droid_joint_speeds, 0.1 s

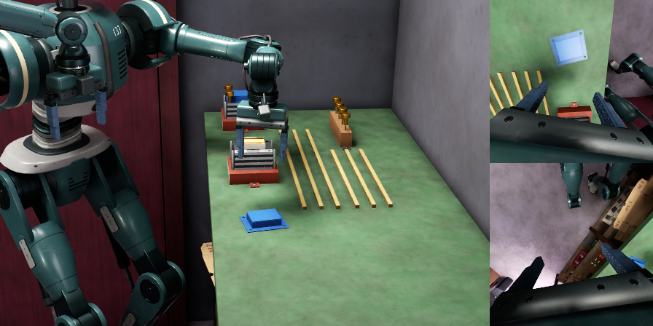R joints -20 133 42 134 -50 72 -118, 291 -198 1051, 0 0 -100, 0 100 0, 110. L joints 80 31 -73 87 -99 101 -8, 511 144 939, -1 -1 -100, -88 -48 1, 86. Torso joints 358. Base. Camera 1562 -1133 1623, -60 70 -39, 76 65 0

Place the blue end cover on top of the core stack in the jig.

[0.00, 0.01, 0.01, 0.00, 0.00, 0.00, 0.01, 0.00, -0.15, -0.58, -0.14, -0.86, -0.31, -0.31, 0.81, 0.22, 0.000, 0.000, 0.000, 0.00]
